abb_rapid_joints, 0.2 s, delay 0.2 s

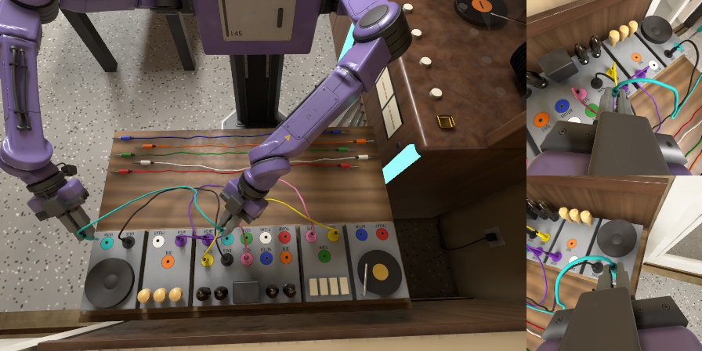R joints 131 54 23 78 -18 -33 -36, 670 -423 142, 63 29 -72, 42 -91 0, 12. L joints 113 4 51 70 -56 -26 19, 668 -89 144, 50 -50 -71, -71 -71 1, 11. Torso joints 697. Base. Camera 798 -12 802, -37 2 -93, 3 100 2
T_ROB_R: MoveAbsJ [131.4,53.8,22.5,77.7,-17.9,-32.9,-36.1], vmax, fine, tool0;
T_ROB_R: g_MoveTo 11.5;
T_ROB_L: MoveAbsJ [112.8,4.1,51.2,70.4,-56.0,-25.7,19.2], vmax, fine, tool0;
T_ROB_L: g_MoveTo 11.5;
Set_torso [696.6];
Set_base [0.0,0.0,0.0];

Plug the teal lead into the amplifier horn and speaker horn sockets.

T_ROB_R: MoveAbsJ [125.7,55.0,25.6,76.9,-17.2,-29.4,-40.1], vmax, fine, tool0;
T_ROB_R: g_MoveTo 0.4;
T_ROB_L: MoveAbsJ [110.7,2.0,47.8,69.2,-58.1,-21.3,20.2], vmax, fine, tool0;
T_ROB_L: g_MoveTo 0.0;
